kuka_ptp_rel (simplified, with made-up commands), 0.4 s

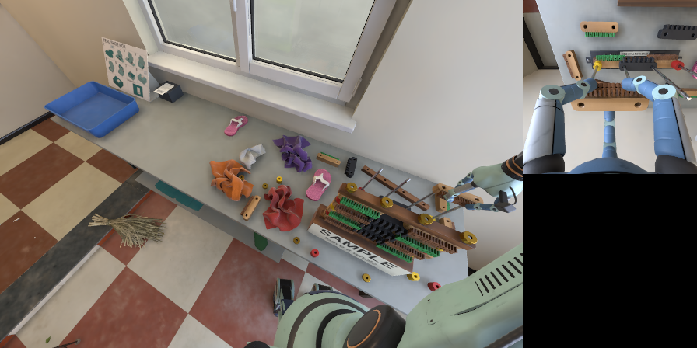R joints 43 25 94 6 54 -86, 370 -358 261, 1 -2 -100, 78 63 -1, 49, tips 0 -30 146, 26 13 145, -33 19 147. Torso joints 277. Base. Camera 42 220 774, 54 8 -84, 14 -99 0

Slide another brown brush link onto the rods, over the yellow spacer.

PTP_REL {A1 0.32, A2 1.30, A3 6.35, A4 3.79, A5 -11.67, A6 -3.53}
GRIP(33.7)
SET_index({index_x -1.3, index_y 0.8, index_z -0.1})
